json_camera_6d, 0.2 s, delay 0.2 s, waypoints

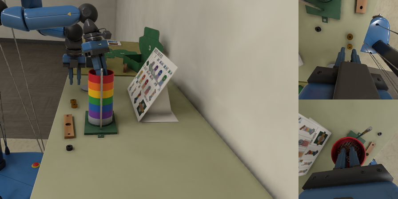R -184 -102 959, 20 96 20, -54 28 -79, 14. L -340 -83 1134, -9 92 39, -98 -1 -21, 22. Base. Camera 513, 9 -92 -38
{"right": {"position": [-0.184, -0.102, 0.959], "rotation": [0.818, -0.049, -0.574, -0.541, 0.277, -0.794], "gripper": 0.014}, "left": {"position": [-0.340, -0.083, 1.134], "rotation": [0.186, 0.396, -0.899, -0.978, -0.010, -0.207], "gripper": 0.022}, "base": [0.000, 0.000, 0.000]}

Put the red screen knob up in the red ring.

{"right": {"position": [-0.185, -0.102, 0.959], "rotation": [0.818, -0.049, -0.573, -0.540, 0.277, -0.794], "gripper": 0.034}, "left": {"position": [-0.340, -0.083, 1.136], "rotation": [0.198, 0.400, -0.895, -0.976, -0.008, -0.220], "gripper": 0.046}, "base": [0.000, 0.000, -0.001]}
